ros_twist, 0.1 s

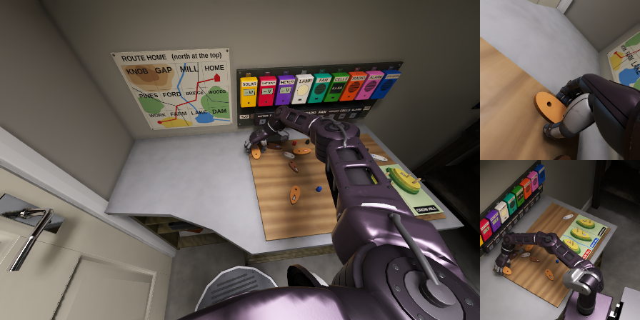R 584 -242 24, 0 0 -100, 23 97 0, 48, tips 13 9 104, 18 70 105, 3 70 105, -11 72 102, -23 73 92. Base. Head -17 50. Camera 125 -25 560, 61 -19 -77, -29 -96 0

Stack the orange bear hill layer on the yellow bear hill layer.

twist: {linear: {x: 0.000, y: 0.000, z: 0.000}, angular: {x: 0.00, y: 0.00, z: 0.00}}
gripper: {position: 0.020}
thumb: {thumb_x: -0.008, thumb_y: 0.024, thumb_z: 0.001}
index: {index_x: 0.000, index_y: -0.053, index_z: -0.020}
middle: {middle_x: 0.000, middle_y: -0.045, middle_z: -0.032}
ring: {ring_x: 0.000, ring_y: 0.000, ring_z: 0.000}
little: {little_x: 0.000, little_y: 0.000, little_z: 0.000}
cmd_vel: {linear: {x: 0.000, y: 0.000}, angular: {z: 0.00}}
head: {pan: 0.00, tilt: 0.00}
